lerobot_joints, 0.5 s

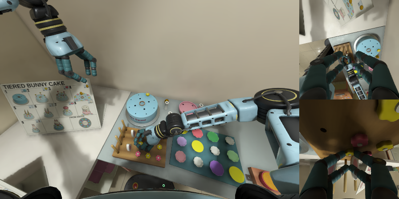R joints 86 37 -119 124 -100 21 75, 300 54 57, -10 71 -70, -99 -14 -1, 17, tips 19 -15 130, 19 18 131, -19 6 128, -19 -7 127. L joints 145 47 -126 92 -45 96 9, 443 233 362, -8 -16 -98, 89 -46 0, 29, tips 19 23 131, 19 -22 131, -19 -22 131, -19 23 131. Torso joints 682. Base. Camera 131 0 580, 66 -1 -75, -1 -100 0
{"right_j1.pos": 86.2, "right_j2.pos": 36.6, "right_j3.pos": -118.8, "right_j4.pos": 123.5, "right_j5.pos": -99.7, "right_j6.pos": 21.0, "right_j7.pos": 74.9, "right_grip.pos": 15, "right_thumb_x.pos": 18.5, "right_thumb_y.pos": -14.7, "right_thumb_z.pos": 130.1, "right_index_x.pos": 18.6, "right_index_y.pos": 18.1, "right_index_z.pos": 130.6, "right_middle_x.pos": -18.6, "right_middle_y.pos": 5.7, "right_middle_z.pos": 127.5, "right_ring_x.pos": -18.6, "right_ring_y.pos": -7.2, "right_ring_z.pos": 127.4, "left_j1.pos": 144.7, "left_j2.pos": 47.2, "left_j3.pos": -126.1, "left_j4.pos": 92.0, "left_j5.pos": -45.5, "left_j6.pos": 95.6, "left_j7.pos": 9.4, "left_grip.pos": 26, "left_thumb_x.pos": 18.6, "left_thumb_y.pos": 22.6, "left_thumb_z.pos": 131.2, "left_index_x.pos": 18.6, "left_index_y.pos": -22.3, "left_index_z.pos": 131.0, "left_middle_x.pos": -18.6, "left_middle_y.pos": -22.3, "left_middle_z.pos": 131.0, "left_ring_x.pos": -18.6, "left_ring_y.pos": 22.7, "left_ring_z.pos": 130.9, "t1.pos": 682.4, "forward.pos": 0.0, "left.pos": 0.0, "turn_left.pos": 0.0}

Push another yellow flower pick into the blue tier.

{"right_j1.pos": 86.1, "right_j2.pos": 36.5, "right_j3.pos": -118.8, "right_j4.pos": 123.4, "right_j5.pos": -100.1, "right_j6.pos": 20.9, "right_j7.pos": 75.1, "right_grip.pos": 0, "right_thumb_x.pos": 18.5, "right_thumb_y.pos": -8.8, "right_thumb_z.pos": 128.9, "right_index_x.pos": 18.6, "right_index_y.pos": 8.0, "right_index_z.pos": 127.2, "right_middle_x.pos": -18.6, "right_middle_y.pos": 5.7, "right_middle_z.pos": 126.7, "right_ring_x.pos": -18.6, "right_ring_y.pos": -5.9, "right_ring_z.pos": 127.6, "left_j1.pos": 144.7, "left_j2.pos": 47.2, "left_j3.pos": -126.0, "left_j4.pos": 92.0, "left_j5.pos": -45.5, "left_j6.pos": 95.6, "left_j7.pos": 9.4, "left_grip.pos": 26, "left_thumb_x.pos": 18.6, "left_thumb_y.pos": 22.8, "left_thumb_z.pos": 131.3, "left_index_x.pos": 18.6, "left_index_y.pos": -22.7, "left_index_z.pos": 131.6, "left_middle_x.pos": -18.6, "left_middle_y.pos": -22.7, "left_middle_z.pos": 131.6, "left_ring_x.pos": -18.6, "left_ring_y.pos": 22.8, "left_ring_z.pos": 130.8, "t1.pos": 682.3, "forward.pos": -0.2, "left.pos": -0.2, "turn_left.pos": 0.0}
